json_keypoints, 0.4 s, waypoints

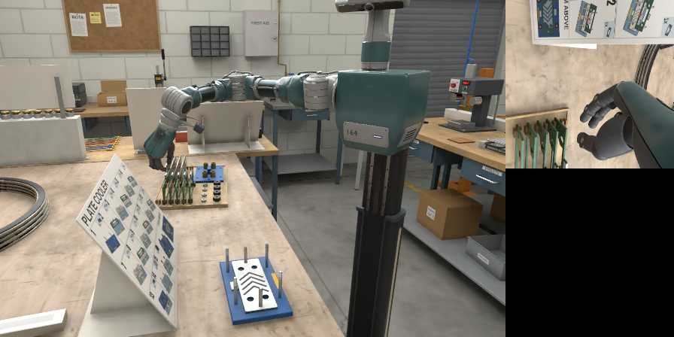R 421 -511 185, -40 -47 -79, 89 3 -46, 13, tips 15 33 124, 24 61 126, 6 61 125, -10 40 66, -22 39 59. Base. Camera 1009 478 545, -67 -67 -32, -71 71 0
{"arm": {"points": [468.6, -453.9, 279.2, 406.6, -511.4, 192.5, 435.8, -510.4, 177.3], "thumb": [15.4, 33.0, 124.5], "index": [23.6, 61.2, 125.8], "middle": [5.9, 60.5, 125.2], "ring": [-9.6, 40.2, 65.8], "little": [-21.6, 39.0, 59.0]}, "base": [0.0, 0.0, 0.000]}

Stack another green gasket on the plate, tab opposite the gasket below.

{"arm": {"points": [419.1, -542.7, 285.8, 369.3, -574.5, 180.0, 399.7, -583.8, 173.5], "thumb": [15.4, 32.9, 124.5], "index": [23.3, 61.7, 125.8], "middle": [5.9, 60.6, 125.2], "ring": [-9.7, 40.2, 65.1], "little": [-21.3, 39.0, 58.8]}, "base": [0.1, 0.0, 0.000]}
